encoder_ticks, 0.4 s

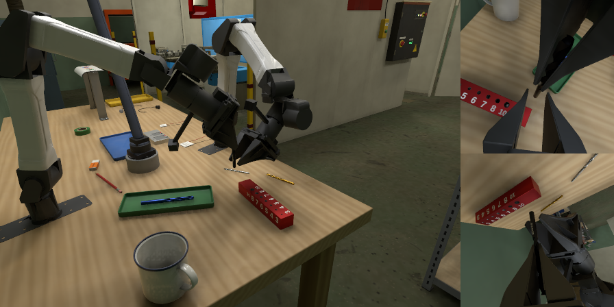R joints 51 7 105 17 86 3, 340 70 966, 44 65 -62, -79 61 8, 7. L joints 12 9 119 46 43 102, 339 83 923, -9 -73 -68, -100 6 6, 28. Camera 789 -381 1230, -65 64 -41, 71 70 -3
2632,2123,3246,2237,3031,2080,7,2186,2155,3400,2573,2541,3212,28

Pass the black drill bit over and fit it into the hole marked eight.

2632,2124,3245,2237,3031,2080,0,2142,2155,3367,2639,2535,3103,28
